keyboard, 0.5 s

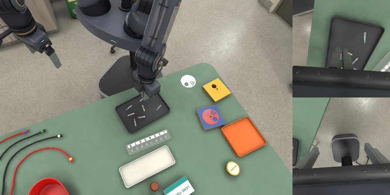R -346 531 438, 0 100 0, -84 0 54, 110. L 3 703 377, -5 100 -9, 62 -4 -78, 5. Camera 753, 1 88 47, 100 -1 0

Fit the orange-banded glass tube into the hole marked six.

L> a3 r7 s55 i5 e12 l25 x2
